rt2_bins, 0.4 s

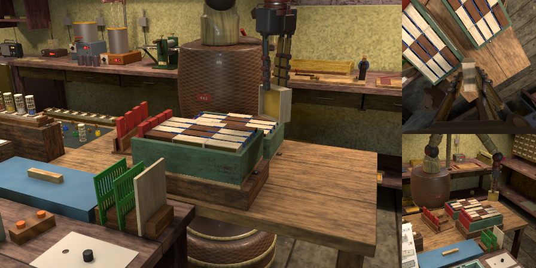R 537 352 1011, 1 1 -100, -82 58 0, 31. Base. Camera 1450 569 1211, -85 -40 -35, -42 91 -2

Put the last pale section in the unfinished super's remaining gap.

0 79 72 125 128 128 162 202 128 128 128
